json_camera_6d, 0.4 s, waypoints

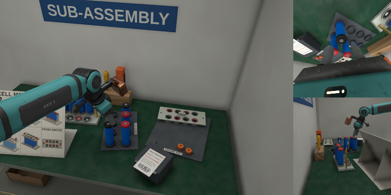R -164 87 942, 21 65 73, -67 -45 59, 54. Camera 1587, 2 -82 -58
{"arm": {"position": [-0.164, 0.087, 0.942], "rotation": [-0.710, 0.612, -0.348, -0.674, -0.446, 0.590], "gripper": 0.054}}

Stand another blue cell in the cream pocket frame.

{"arm": {"position": [-0.166, 0.127, 0.972], "rotation": [-0.710, 0.612, -0.349, -0.673, -0.445, 0.590], "gripper": 0.054}}
